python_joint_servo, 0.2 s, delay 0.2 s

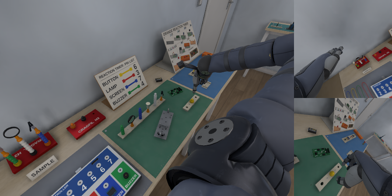R joints 39 115 -72 106 57 -45 88, 302 -689 124, 0 0 -100, 37 -93 0, 23, tips 15 20 124, 15 74 125, 6 43 74, -10 41 66, -21 39 60. L joints 129 28 -83 100 93 -98 73, 468 58 483, 0 0 -100, -100 0 0, 29, tips 56 -104 74, 27 -143 97, 5 -153 102, -18 -145 97, -40 -123 85. Torso joints 664. Base. Head -50 42. Camera 103 -63 602, 48 -56 -67, -76 -65 0
right.servo_j([0.683, 2.015, -1.265, 1.846, 0.996, -0.786, 1.534])
right.gripper.move(0.023)
right.move_thumb(0.015, 0.020, 0.124)
right.move_index(0.015, 0.074, 0.125)
right.move_middle(0.006, 0.043, 0.074)
right.move_ring(-0.010, 0.041, 0.066)
right.move_little(-0.021, 0.039, 0.060)
left.servo_j([2.254, 0.482, -1.443, 1.745, 1.630, -1.708, 1.270])
left.gripper.move(0.029)
left.move_thumb(0.056, -0.104, 0.074)
left.move_index(0.027, -0.143, 0.097)
left.move_middle(0.005, -0.153, 0.102)
left.move_ring(-0.018, -0.145, 0.097)
left.move_little(-0.040, -0.123, 0.085)
torso.move(0.664)
base.move(0.000, 0.000, 0.000)
head.move(-0.867, 0.740)

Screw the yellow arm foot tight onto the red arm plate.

right.servo_j([0.675, 1.914, -1.397, 1.771, 0.835, -0.702, 1.688])
right.move_index(0.015, 0.073, 0.125)
right.move_middle(0.006, 0.043, 0.075)
left.servo_j([2.254, 0.483, -1.443, 1.746, 1.630, -1.708, 1.270])
left.move_thumb(0.057, -0.104, 0.074)
left.move_ring(-0.017, -0.145, 0.097)
